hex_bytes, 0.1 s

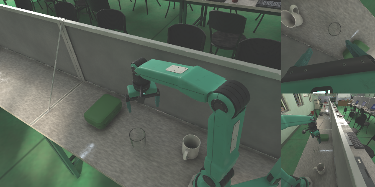R -50 661 606, -3 100 4, -98 -2 -20, 110. Camera 929, -7 69 72, 100 9 0

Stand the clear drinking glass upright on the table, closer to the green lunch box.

81A8599187FC810800000
